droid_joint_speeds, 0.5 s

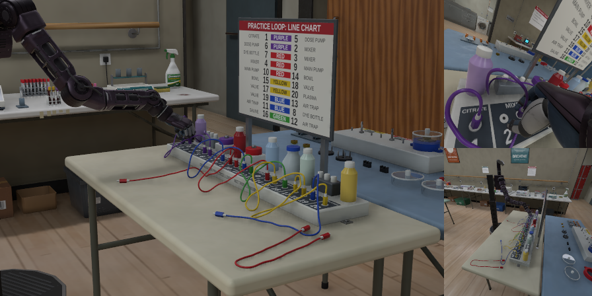R joints 11 30 16 64 -5 -46 66, 470 -542 67, 31 -4 -95, 29 -95 13, 11, tips 12 23 105, 13 56 105, 5 37 62, -8 34 55, -18 33 50. Torso joints 747. Base. Camera -1297 -1733 526, 84 50 -22, 51 -86 0

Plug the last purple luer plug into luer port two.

[0.05, 0.01, 0.02, -0.03, 0.14, -0.05, -0.04, 0.85, 0.000, 0.000, 0.000, 0.000, 0.000, 0.000, 0.000, 0.000, 0.000, 0.000, 0.000, 0.000, 0.000, 0.000, 0.000, 0.000, 0.000, 0.000, 0.000]
